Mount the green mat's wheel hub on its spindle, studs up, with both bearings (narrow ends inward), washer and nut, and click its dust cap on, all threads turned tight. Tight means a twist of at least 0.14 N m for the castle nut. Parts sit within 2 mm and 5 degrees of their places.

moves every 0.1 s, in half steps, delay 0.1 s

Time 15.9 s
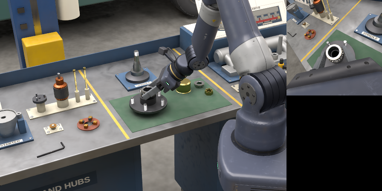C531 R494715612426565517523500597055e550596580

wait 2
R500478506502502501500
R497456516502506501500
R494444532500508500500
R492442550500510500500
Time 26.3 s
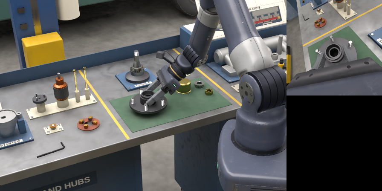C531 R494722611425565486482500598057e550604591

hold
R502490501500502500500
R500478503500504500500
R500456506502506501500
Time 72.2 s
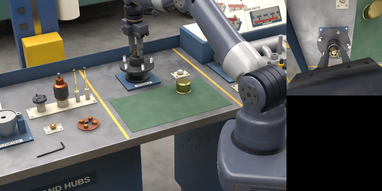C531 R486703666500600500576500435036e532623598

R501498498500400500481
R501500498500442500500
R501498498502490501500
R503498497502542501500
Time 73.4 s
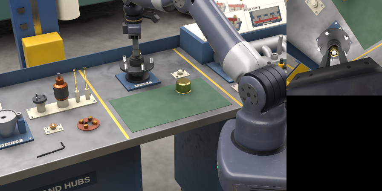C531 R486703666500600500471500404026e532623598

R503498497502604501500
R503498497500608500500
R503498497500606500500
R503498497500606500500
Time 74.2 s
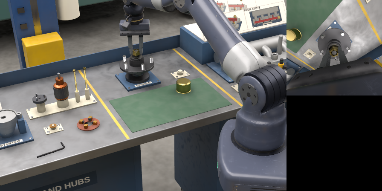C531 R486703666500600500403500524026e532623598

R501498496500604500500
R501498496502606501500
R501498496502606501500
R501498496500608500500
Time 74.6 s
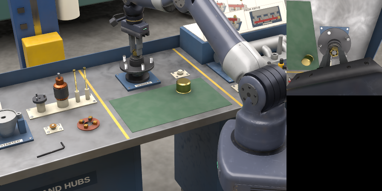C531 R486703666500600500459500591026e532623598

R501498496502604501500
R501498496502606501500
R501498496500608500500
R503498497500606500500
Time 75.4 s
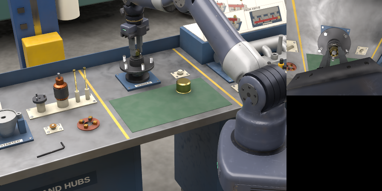C531 R486703666500600500568500573026e532623598

hold
hold
R501498498500498500510
R501498498500488500500
R503498497500452500500
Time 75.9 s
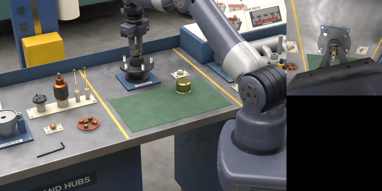C531 R486703666500600500567500574031e532623598

R503498497500414500500
R501498498500398500500
R501498498500396500500
R501498498500392500500
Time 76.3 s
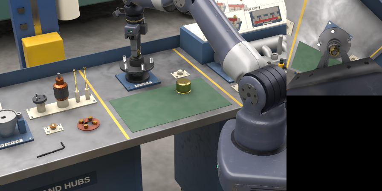C531 R486703666500600500511500599036e532622598

R501498498500394500500
R501498498500396500500
R501498498500394500500
R501498498500394500500
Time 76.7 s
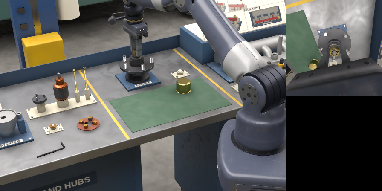C531 R486703666500600500436500577036e532622598

R501498498500394500500
R501498498500394500500
R501498498500394500500
R501498498500394500500
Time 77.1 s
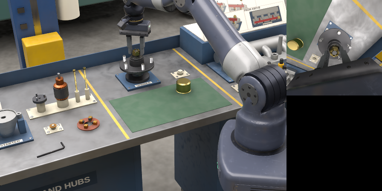C531 R486703666500600500400500507036e533622598

R501498498500394500500
R501498498501394498500
R501498498501394498500
R501498498498394499500
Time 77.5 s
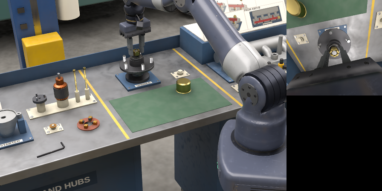C531 R486703666500600500433500426036e532622597

R501500498498394499500
R501500498500394500500
R503498497500392500500
R503496497500394500500
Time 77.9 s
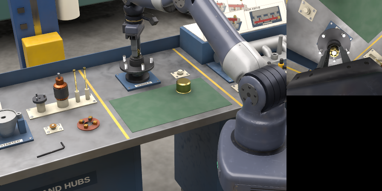C531 R486703666500600500507500400036e532623598

R501498498500396500500
R501498498500394500500
R501498498500394500500
R501498498500396500500
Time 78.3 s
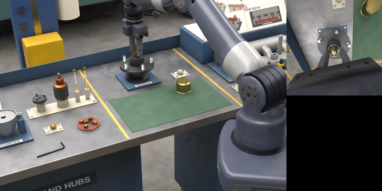C531 R486703666500600499570500429036e532623598

R501498498500404500481
R501498498500442500500
R501498498502488501500
R503498497502542501500
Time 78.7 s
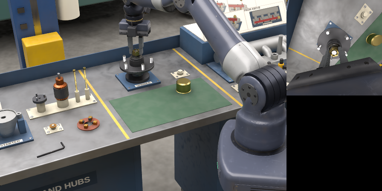C531 R486703666500600500597500476027e532622598

R503498497500584500500
R503498497500604500500
R503498497500608500500
R503498497500606500500
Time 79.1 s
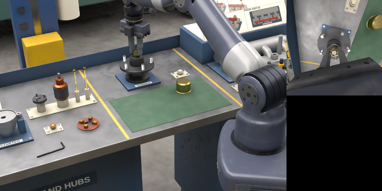C531 R486703666500600500558500419026e532623598

R503498497500610500500
R503498497500606500500
R503498497500606500500
R503498497502606501500
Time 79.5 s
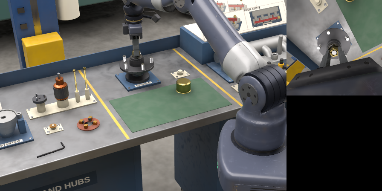C531 R486703666500600500491500400026e532623598

R503498497502606501500
R503498497500606500500
R503498497500608500500
R503498497500608500500
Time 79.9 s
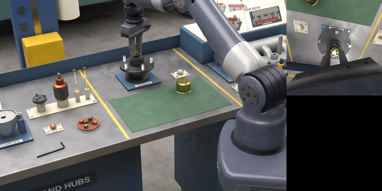C531 R486703666500600500422500438026e532623598

R503500497500606500500
R503500497502608501500
R503498497502606501500
R503500497500606500500
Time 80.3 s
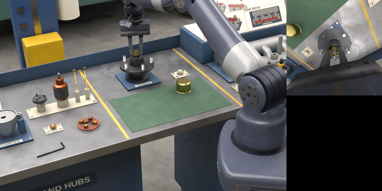C531 R486703666500600500401500514026e532623598

R501500496500606500500
R501498496500608500500
R501500496500606500500
R501500496502604501500
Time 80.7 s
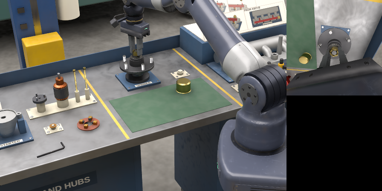C531 R486703666500600500442501581026e532623598

R501500496502604501500
R501498496502608501500
R503498497500608500500
R503498497500606500500
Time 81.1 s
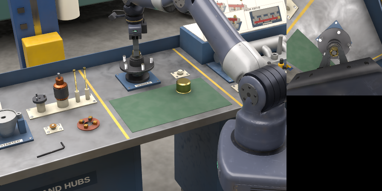C531 R486703666500600500518500598026e532623598

R503498497502598501500
R501498498502560501500
R501498498500520500500
hold
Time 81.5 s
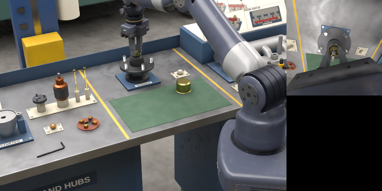C531 R486703666500600500568500573026e532623598

hold
R503498497500498500510
R503498497500488500500
R501498498500452500500
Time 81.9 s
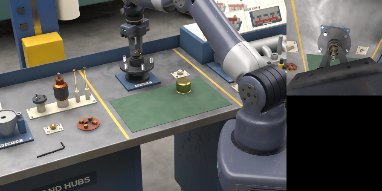C531 R486703665500600500566500575036e532623598

R501498498500416500500
R501498498500398500500
R501498498500396500500
R501498498500392500500
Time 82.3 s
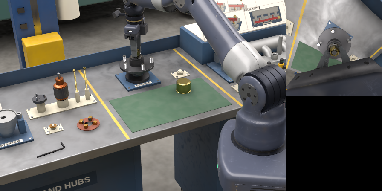C531 R486703666500600500501500600036e532623598

R501500498500392500500
R501498498500394500500
R501498498500394500500
R501498498500394500500
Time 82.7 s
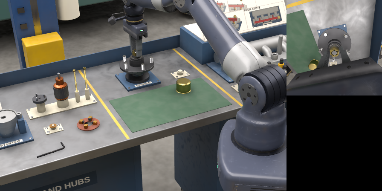C531 R486703666500600500435500576036e532623598

R501498498500394500500
R501498498500394500500
R501498498500396500500
R501498498500394500500
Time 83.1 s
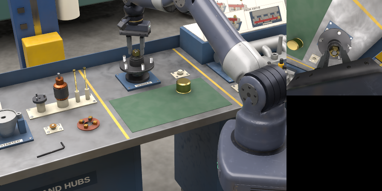C531 R486703666500600500400500507036e532622598

R501498498500394500500
R501498498500394500500
R501498498501396498500
R501498498501394498500
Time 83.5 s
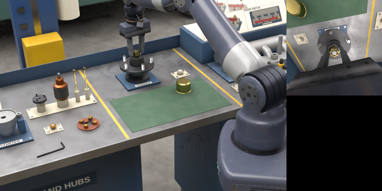C531 R486703666500600500426499432036e532622598

R501498498500396500500
R501498498498396499500
R501498498500396500500
R501500496500392500500
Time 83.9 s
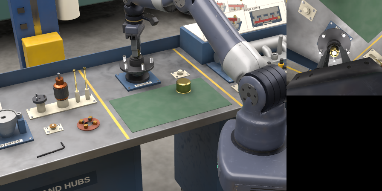C531 R486703666500600500497500400036e532623598

R503498497500394500500
R501498498500394500500
R501498498500396500500
R501498498501394498500
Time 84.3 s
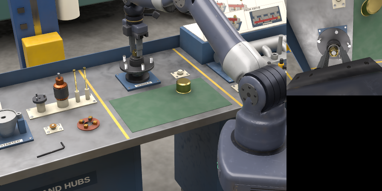C531 R486703666500600499569500428036e532623598

R501498498500400500481
R501498498500440500500
R501498498500490500500
R503498497500540500500
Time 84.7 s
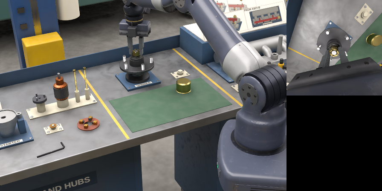C531 R486703666500600500597500477027e532623598

R503498497502578501500
R503498497500594500500
R503498497500600500500
R503498497500600500500
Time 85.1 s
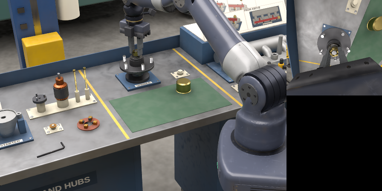C531 R486703666500600500568500427026e532623598

R503498497500598500500
R503498497500598500500
R503498497500598500500
R503498497502598501500
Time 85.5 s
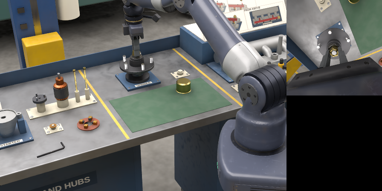C531 R486703666500600500500500400026e532623598

R503498497502600501500
R503498497500600500500
R503498497500600500500
R503498497500598500500
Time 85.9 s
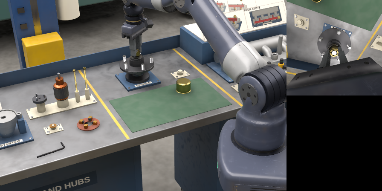C531 R486703666500600500426500433026e532623598

R503498497500600500500
R503498497500596500500
R503498497500598500500
R503498497502598501500
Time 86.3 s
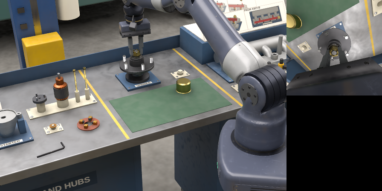C531 R486703666500600500400500502026e532623598

R501498496502598501500
R501498496500600500500
R501498496500598500500
R501498496502596501500
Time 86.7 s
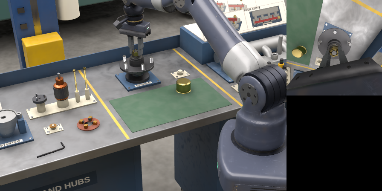C531 R486703666500600500422500563026e532623598

R501498496500594500500
R501498496500572500500
R501498496502546501500
R501498496500534500500
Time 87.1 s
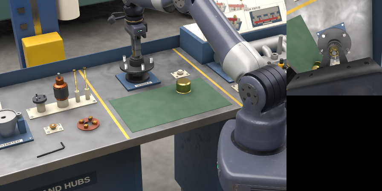C531 R486703666500600500472500596026e532623598

R501498496500534500500
R501498496500532500500
R501498496500530500500
R501498496500524500500
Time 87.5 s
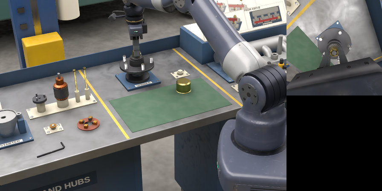C531 R486704666500600500498500600026e532623598

R501498498500498500500
hold
hold
hold
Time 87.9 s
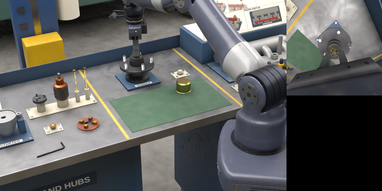C531 R486704666500600500498500600026e532623598

hold
R501498498500498500514
hold
hold
hold
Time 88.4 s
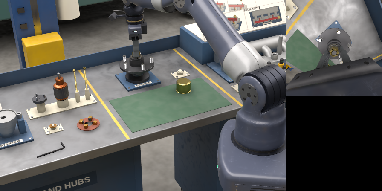C531 R486703666500600499498501600040e532623598

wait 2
R503478497500500500505
R503462497502500501510
R508462494502502504500
R516476490501506508500
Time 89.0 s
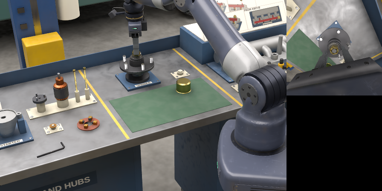C531 R486699665499600500498500600050e534620596

R526492485500512516500
R535508480500516521505
R543516476501518524500
R546518473501520527500
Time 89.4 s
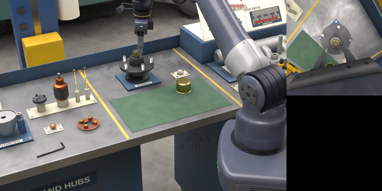C531 R494699662485599501509500600055e542609592

R547520472504522529500
R549522473505522528504
R548522475507522526500
R546522473508522528503
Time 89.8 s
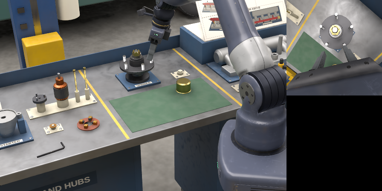C531 R502703657467594508524500597059e553600587

R546520473508520528500
R548522475509520526500
R548522475509522526500
R547522472509522526504
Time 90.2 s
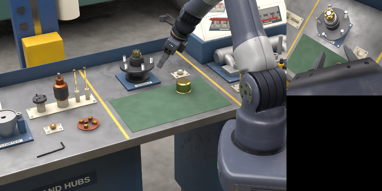C531 R514709650449583523542500591062e560595584

R545520475513522524500
R543520476513520522500
R539520478512518520500
R535518483511516517500
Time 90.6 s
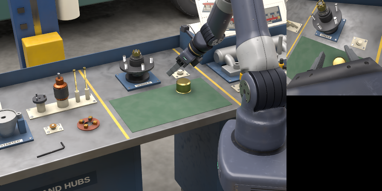C531 R523713646442572537554500584066e566595586

R529514488510512513500
R521510491508508509500
R510506495
R504502498502502501500
